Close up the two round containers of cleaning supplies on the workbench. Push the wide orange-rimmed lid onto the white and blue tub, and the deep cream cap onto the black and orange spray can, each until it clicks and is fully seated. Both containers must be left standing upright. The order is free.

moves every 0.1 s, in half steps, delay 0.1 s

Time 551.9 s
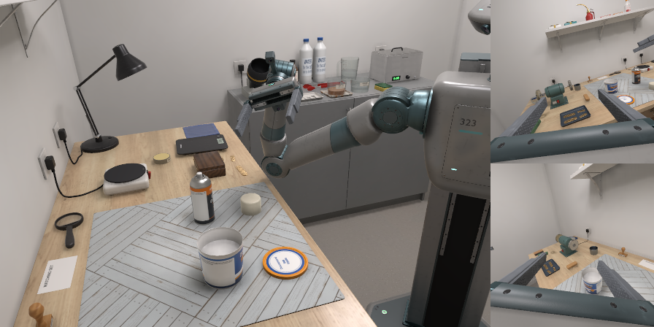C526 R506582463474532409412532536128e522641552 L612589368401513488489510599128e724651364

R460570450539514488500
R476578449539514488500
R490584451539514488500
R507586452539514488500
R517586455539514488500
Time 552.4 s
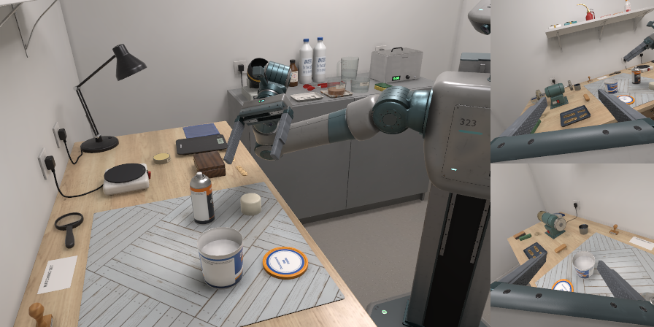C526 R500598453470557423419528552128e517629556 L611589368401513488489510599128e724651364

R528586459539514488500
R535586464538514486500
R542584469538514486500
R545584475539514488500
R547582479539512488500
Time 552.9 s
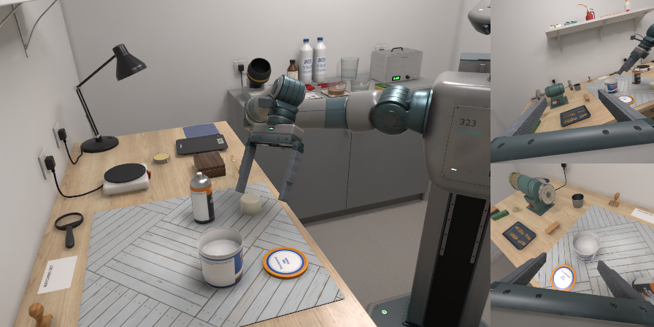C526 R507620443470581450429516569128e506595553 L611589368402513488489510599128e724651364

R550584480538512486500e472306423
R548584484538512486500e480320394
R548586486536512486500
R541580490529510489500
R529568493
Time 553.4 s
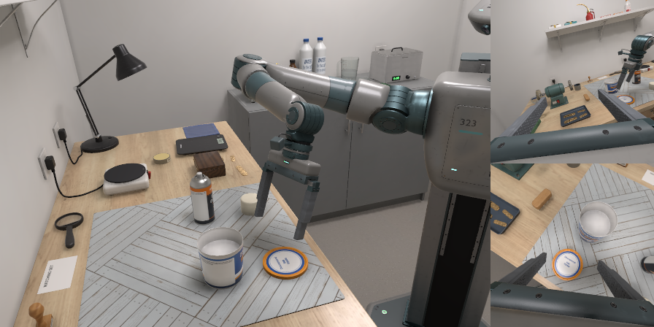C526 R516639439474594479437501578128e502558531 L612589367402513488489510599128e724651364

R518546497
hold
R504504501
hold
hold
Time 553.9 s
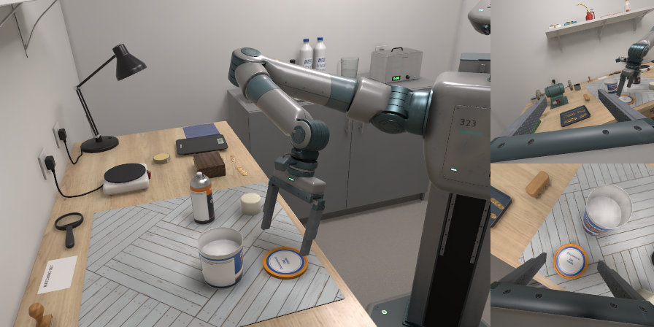C526 R519645439476595481438500578128e501556526 L612589368401513488489510599128e724651364

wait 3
R502496502
hold
R502496502
hold
hold
R502502502
R502526500
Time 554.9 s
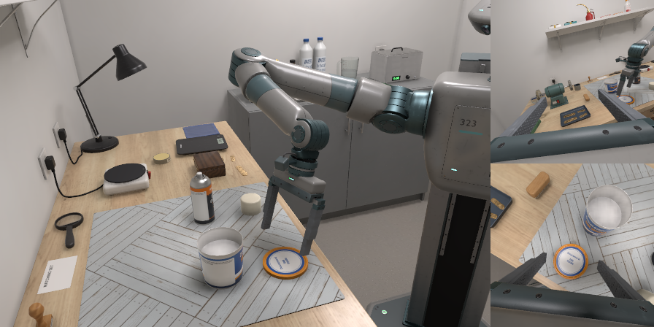C526 R518645439476595481438500578128e501557526 L612589368401513488489510599128e724651364

R502552500
R500570498
R500574500
R502562500
R502544502
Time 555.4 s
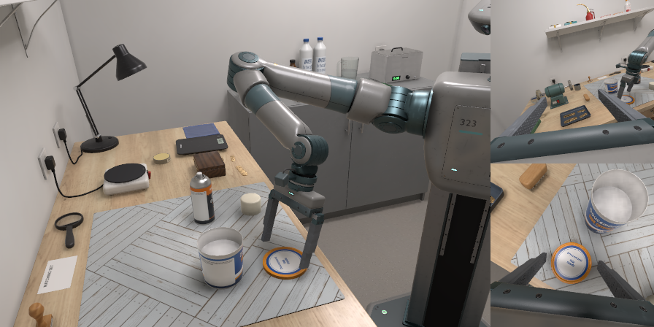C526 R518658438476595481438500578128e499560520 L612589367402513488489510599128e724651364

R502522502 L504498501
R502508502
hold
hold
hold
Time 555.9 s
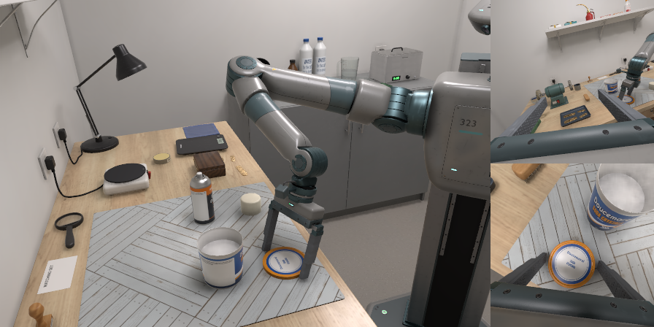C526 R518662438476595481438500578128e498561519 L612589367401513488489510599128e724651364

R502498500500500500482
R502500500
R502498502
hold
R500496502
R500490500
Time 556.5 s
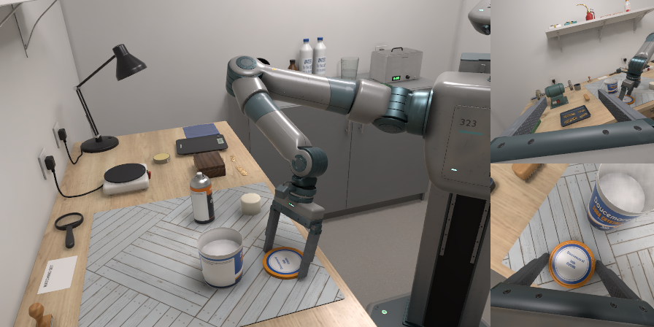C526 R518662438476595481438500578117e498561519 L612589367401513488489510599128e724651364

R500466500500500500504
R500436500
R494408499498502502500
R486390498497506505500e514472536
R473384494497508507500e513474532
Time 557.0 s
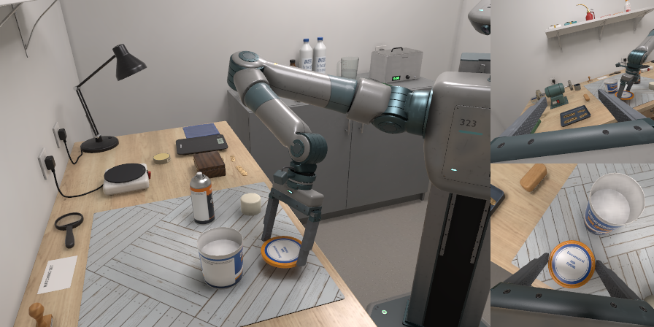C526 R517651438475595480438500579117e500558523 L612589367401512488490510599128e724651364

R460386492497508507500
R442398489497508507500
R425412485497508507500
R406436482497508507500
R395458478497508507500
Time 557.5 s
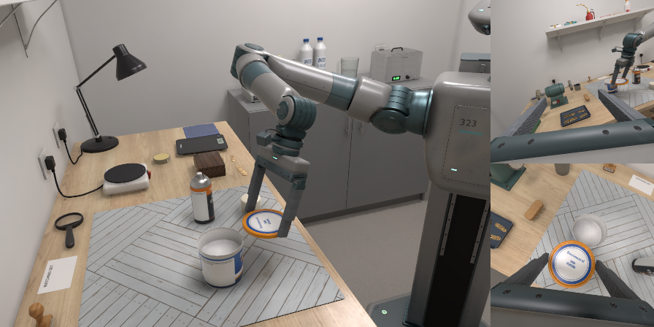C526 R503627435470593479444500583117e503554531 L612589368401512488489510599128e724651364

R389488479497508507500
R393508478495506507500
R417524485
R444530490497502505500
R473522496
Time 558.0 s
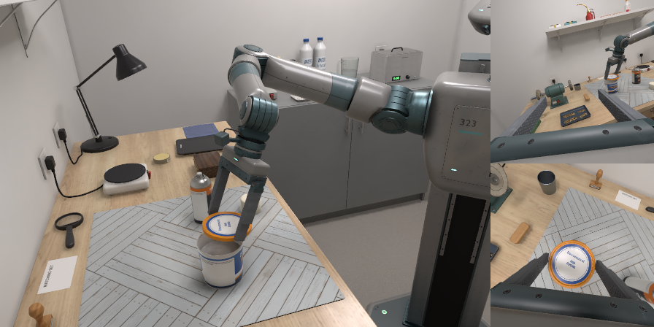C526 R483628431466592479447500585117e502555530 L612589367401513488489510599128e724651364

hold
R500500500
hold
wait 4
R504496499
hold
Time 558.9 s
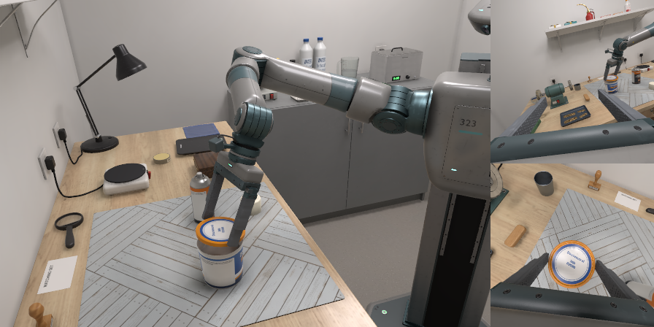C526 R480630430465591478447500585117e502556530 L612589367401513488489510599128e724651364

hold
R504498501
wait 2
R500510502500502500500
R500520502
R500524502
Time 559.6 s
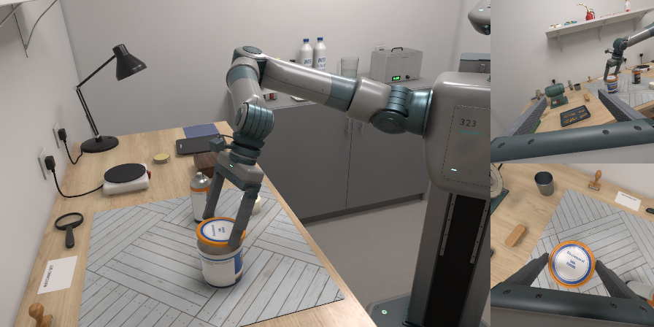C526 R480631430465591478448500585117e502556529 L612589368401513488489510599128e724651364

R500520502
R498512498
R495504497
R495502495503500495500
R498506498507500491500
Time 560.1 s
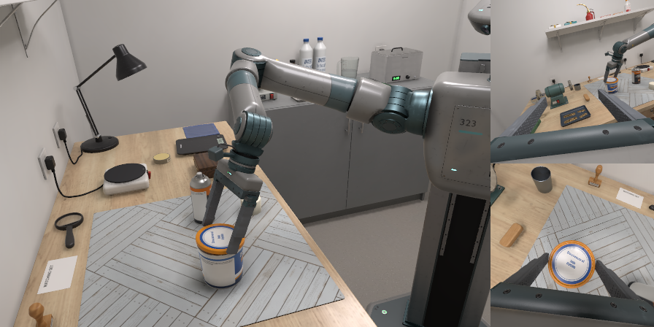C526 R479635430465591479448500585117e501557528 L612589368401513488489510599128e724651364

R498508500508500489500e498490472
R500508500508500489500e496494476
hold
hold
R502500502
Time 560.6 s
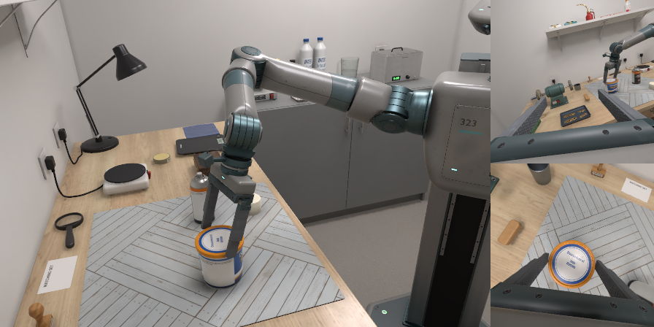C526 R479637430473595484448500585117e501555524 L612589367401513488489510599128e724651364

hold
hold
R502500502500500500511
hold
hold
hold
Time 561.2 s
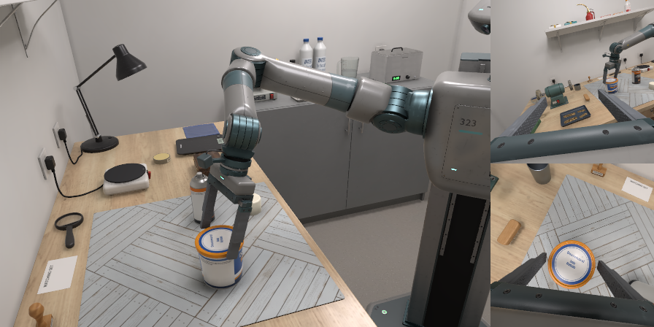C526 R479637430473595484448500585128e501556524 L612589367401513488489510599128e724651364

R502486500
R498468498498500502500
R497462496
hold
R502488500500500502500
hold
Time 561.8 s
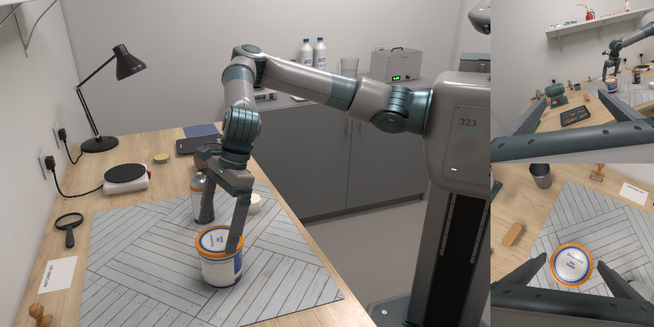C526 R478632429472595483448500585128e501554525 L612589368401512488489510599128e724651364

hold
R502498502
hold
R502498502500500500460
R502498502500500500460
R502500502500500500475
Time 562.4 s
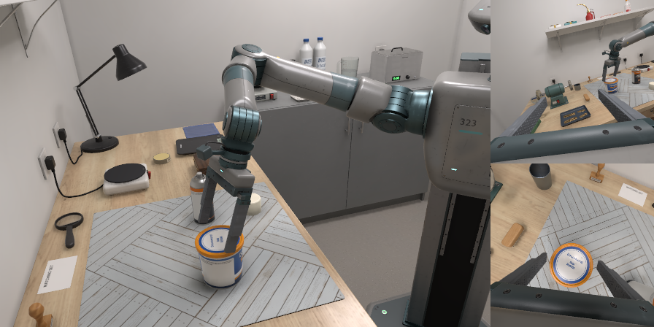C526 R478632429472594483448500585096e501554525 L612589368401513488489510599128e724651364

R500506500
R498510500
R498516500
R500520502
R502522502
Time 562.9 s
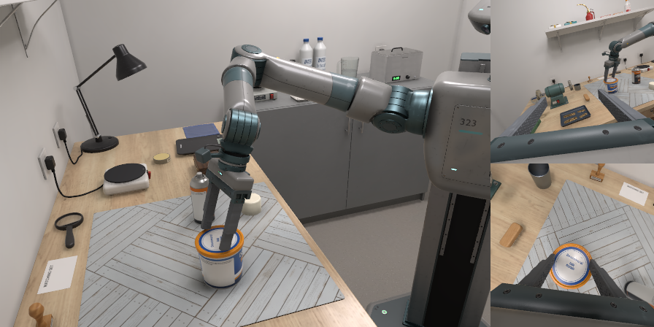C526 R477634429472594483448500585086e501554524 L612589368401513488489510599128e724650364

R502530502
R502538502
R500546502
R500546502
L496500499
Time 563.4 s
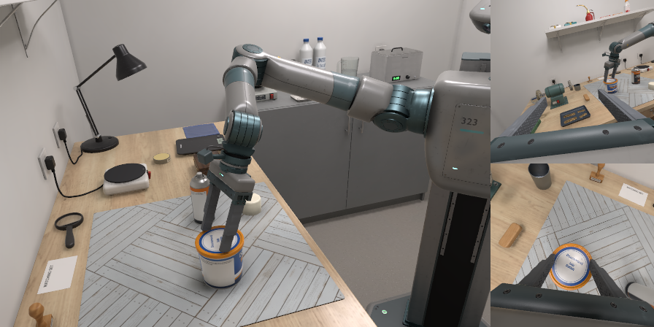C526 R478635429470594482448500585086e501554524 L613589368401512488490510599128e724651364

hold
L494500499
hold
R500540502
R500508502
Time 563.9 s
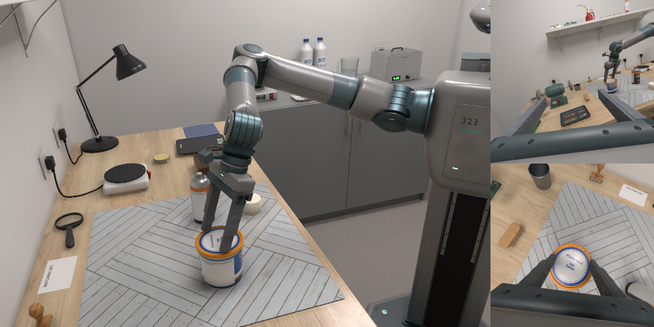C526 R478635429470594482448500585086e501554523 L612589368401512488489510599128e724651364

R502476510
R513462545e504522554
R526458587498502500500
R537474624498512500500 L509494509
R539494634500522500500 L507496507
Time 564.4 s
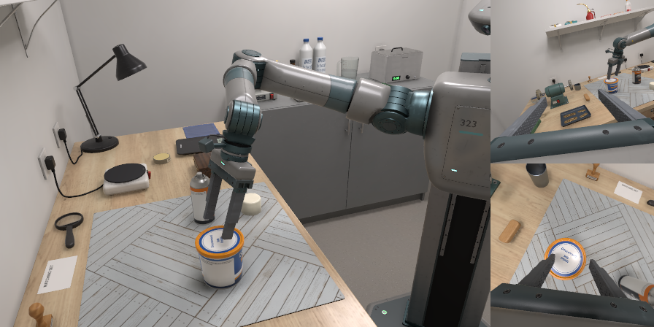C526 R480629441471594483449500586086e502564538 L612589367401512488490510599128e724650364

R537508632502528498500
R536516630502530498500
R536520630502532498500e533690554
R536522630504532499500e542656548 L502498502
R533520622504530499500e546604550
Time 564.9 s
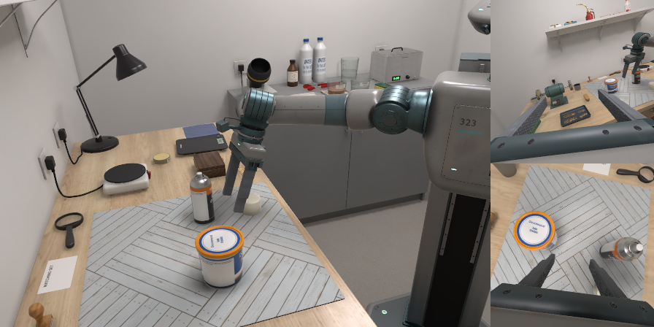C526 R488633470470595488470502595086e508604555 L611589367401513488490510599128e724651364

R531518611504526499500e549562557
R528518603504526499500e551530567
R528520605504526499500e559512578 L502500500
R529524607504526497500e565510583
R527526595502522498500e566514573
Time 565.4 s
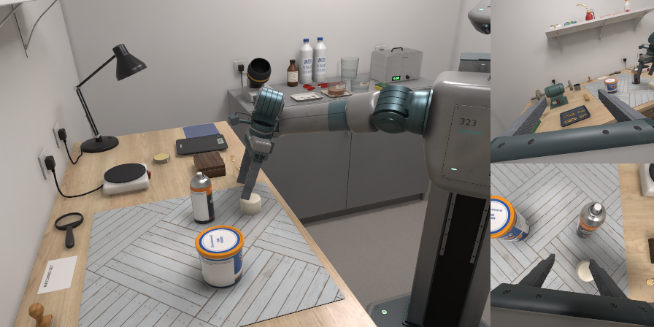C526 R494638494469595496489501599086e521615571 L612589368401512488490510599128e724651364

R521526574502518500500e555516554
R513520545502512500500
hold
hold
hold
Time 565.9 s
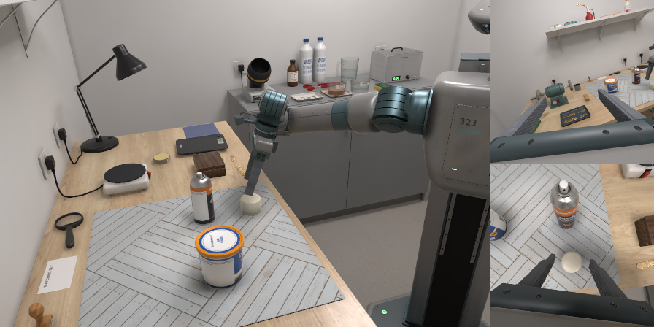C526 R496642503469595499498500600086e529617578 L612589368401513488489510599128e724651364

hold
R502524502500500500510
R500550502
R500570502
R500570502
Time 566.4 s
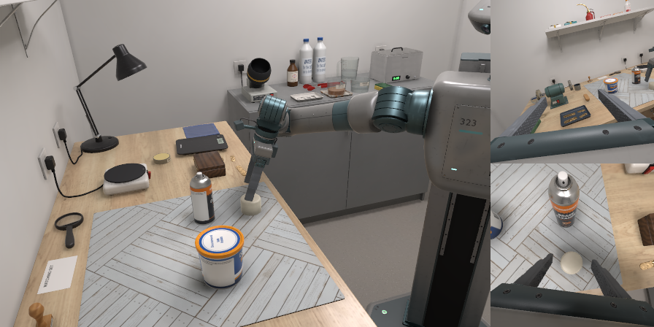C526 R496647503469595499498500600096e531619579 L612589368401513488489510599128e724651364

R502558500e520510513
R502540500
R504522499
hold
hold
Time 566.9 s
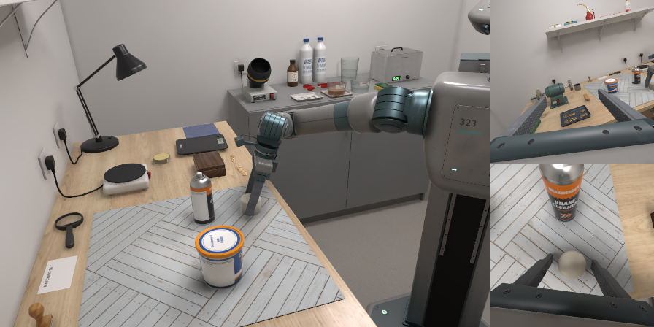C526 R496658503469595499498500600096e535622582 L612589367401513488489510599128e724651364

hold
R502498502500500500465
hold
hold
R502496500
hold
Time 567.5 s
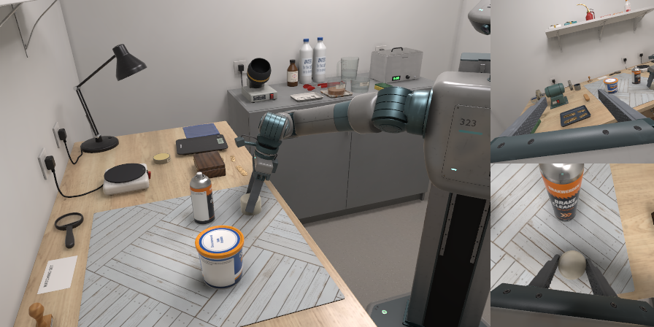C526 R496659503469595499498500600064e536622582 L612589368401513488489510599128e724651364

R500488500
R500462500
R498430500
R494400499
R487382496500498500500e449446473
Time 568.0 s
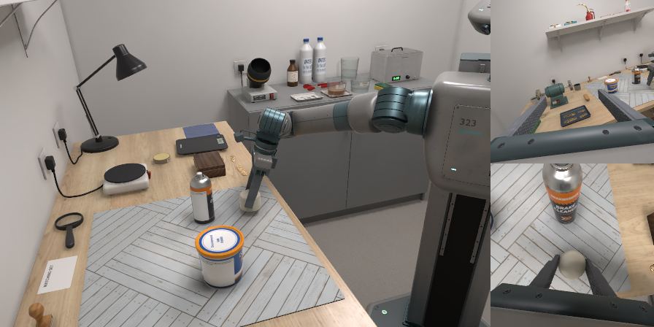C526 R496651503469595499498500600063e532620579 L612589368401513488489510599128e724651364

R475374494500496500500e446416476
R466374489502496500500e446396480
R453380485502496500500e450394475
R438388479500496502500e455400471
R423402475500496502500e455418460
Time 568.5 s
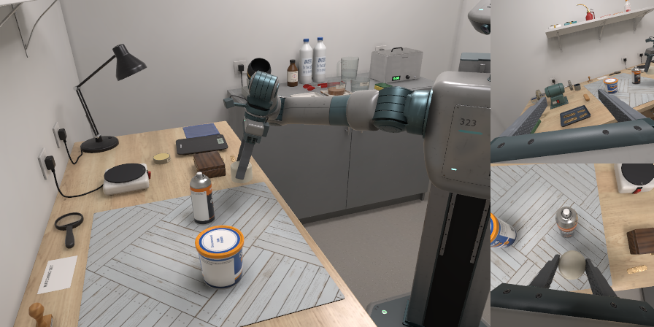C526 R488624501470595498495500600063e520599574 L612589368401512488489510599128e724651364

R409418472500494502500e456436454
R398444469e457462446
R394470470500496502500e461482443
R413502477e474498460
R441520485e487504480
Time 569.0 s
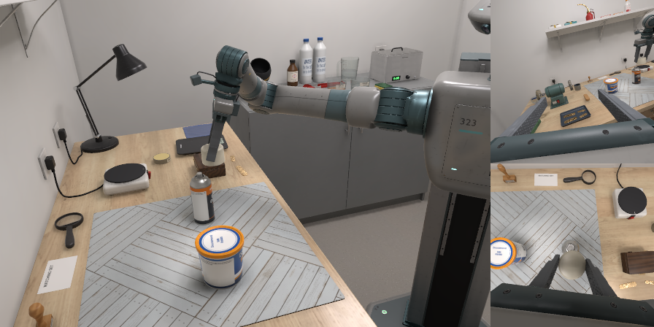C526 R466610494470595497491500600063e511590563 L612589367402513488489510599128e724651364

R471522494e497508494
hold
hold
hold
hold
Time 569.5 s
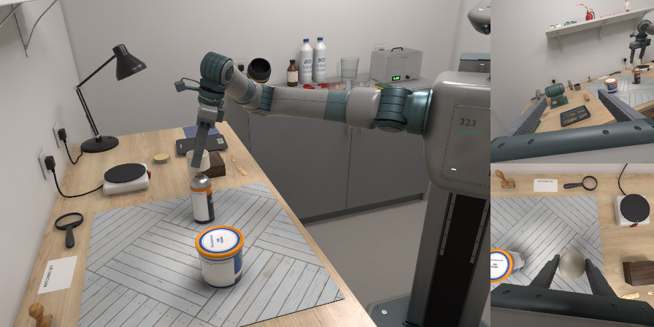C526 R461614493469595497491500600063e511591562 L612589368401513488489510599128e724651364

R502516500
R500532500e505518505
R502544502
R502544502
R504536501
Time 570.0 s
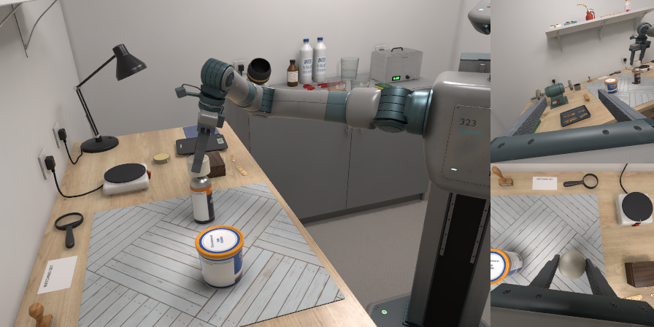C526 R460620493469595497491500600063e512595564 L612589368401513488489510599128e724651364

R504528501
R502520500e502514502
R502516502e502514502
R502510500e499514496
Re500502500
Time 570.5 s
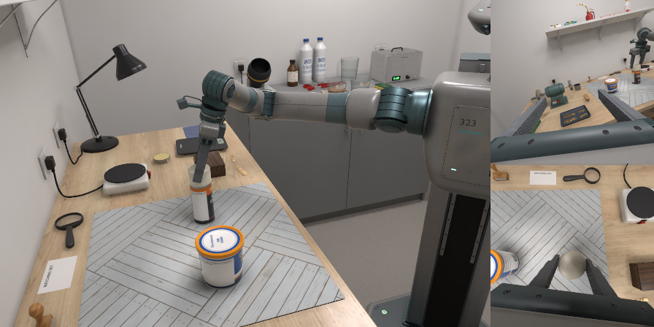C526 R460626493469595497491500600065e513598565 L612589367401513488489510599128e724651364

hold
hold
hold
R502502502500498500518
hold
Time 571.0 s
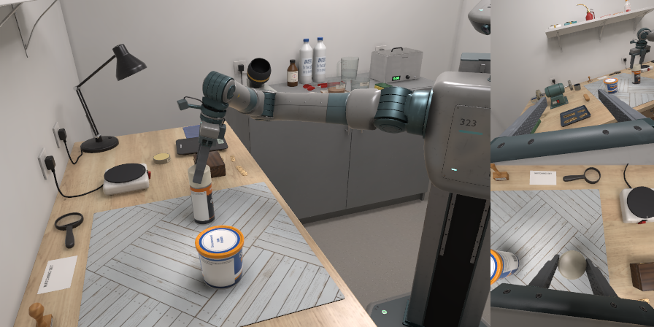C526 R460626493469595497491500600065e513597565 L612589368401513488489510599128e724651364

hold
hold
R504492499
R504472499 L504498501
R502452500498500502500
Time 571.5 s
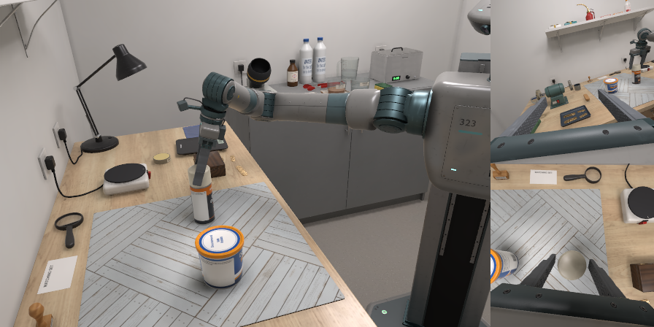C526 R460626493469595497490500600083e513597565 L612589368401513488489510599128e724651364

R498442502
R496448503501500504500
R496464503
hold
hold
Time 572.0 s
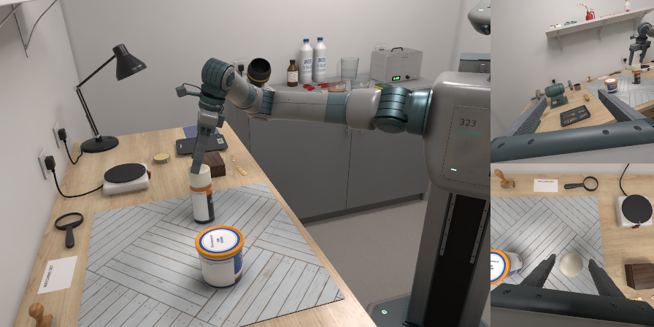C526 R459616493467594497490500600083e511595562 L612589368401513488489510599128e724651364

hold
R504500501500500500460
R504502499500500500460
R502506500500500500460
R500510500500500500478
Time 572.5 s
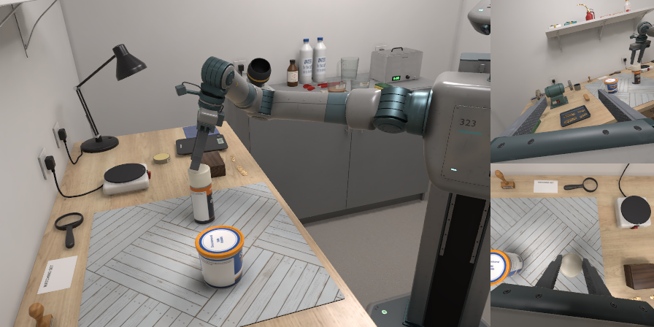C526 R459616493467594497490500600029e511595562 L612589368401513488489510599128e724651364

R500516500
R502520502
R502522502
R500530502
R500538502
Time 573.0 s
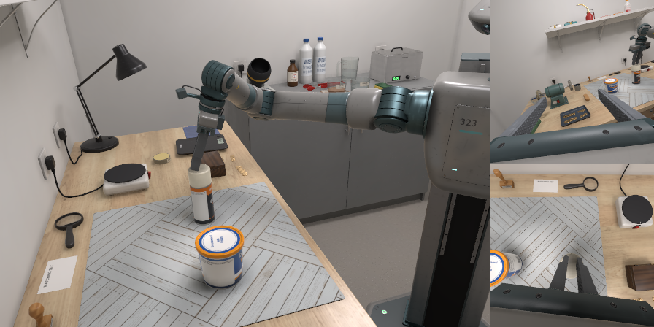C526 R459618493466594497490500600020e512596563 L612589368401512488489510599128e724651364

R500544502
R500546502
hold
hold
hold
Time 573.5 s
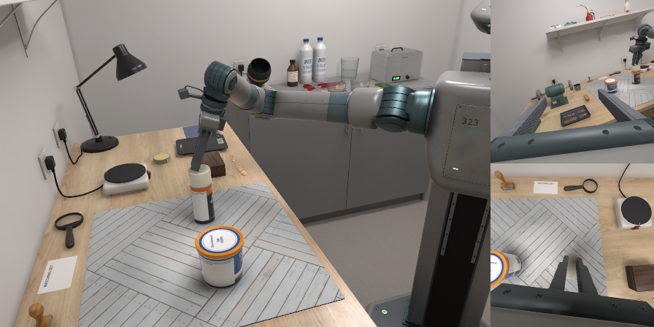C526 R459619493465593497490500600020e512596563 L613589368401512488489510599128e724651364

R498522502
R498500502
R498484502
R500470502
R504468501
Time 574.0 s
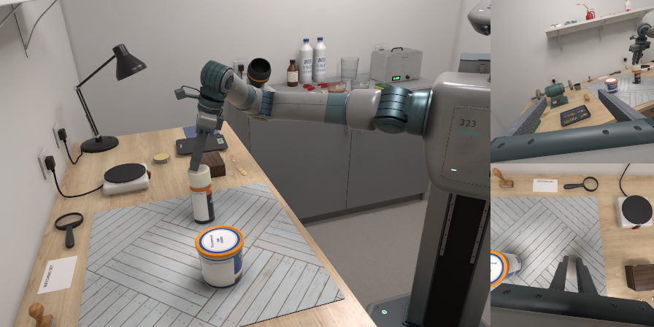C526 R458617492467595497490499600020e511595562 L611589367402513488489510599128e724651364

hold
hold
hold
hold
R502498502
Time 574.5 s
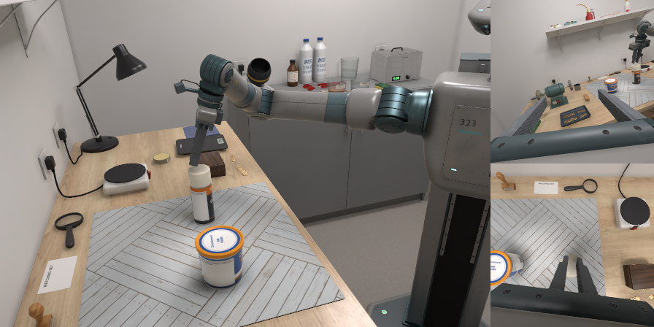C526 R459615493467595497490500600020e511594561 L612589368401513488490510599128e724651364

hold
hold
R502498502
R502498502
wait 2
R519476503500500500540
R531454503500500500540e495480497
R535446505500502500540e498470502
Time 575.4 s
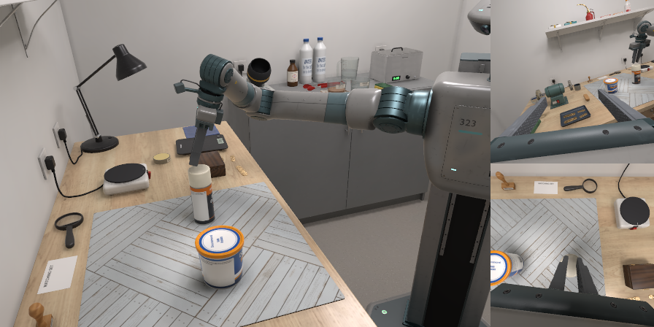C526 R460613493468595497490500600049e510594561 L611589368401513488489510599128e724651364

R531456503500502500540e503462506 Le500500502
R525466502500500500540e503466508 Le500500500
R518476501500498500527e501476506
hold
R506492501
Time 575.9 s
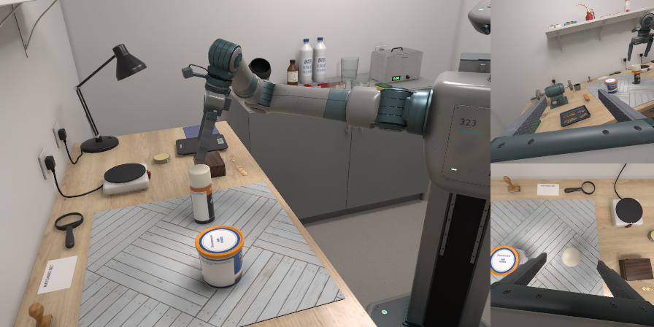C526 R465605493467594497490500600128e511588563 L612589368401512488489510599128e724651364

hold
hold
hold
hold
hold
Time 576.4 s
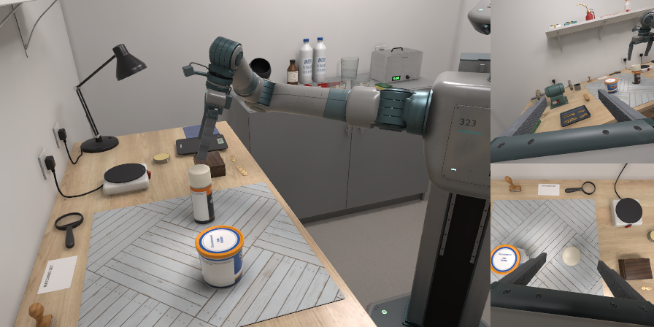C526 R466604493467594497490500600128e511587563 L612589368401513488489510599128e724651364

hold
hold
hold
hold
hold
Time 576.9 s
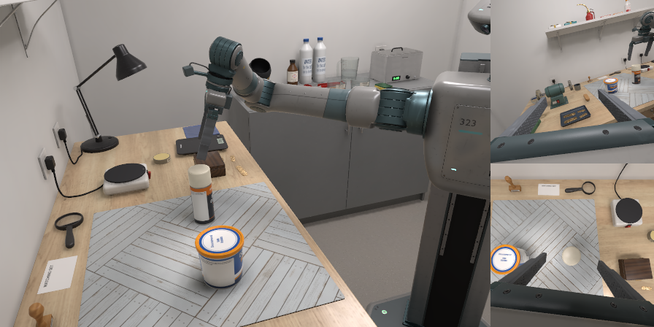C526 R466604493467594497490500600128e511587563 L612589368401513488489510599128e724651364

done
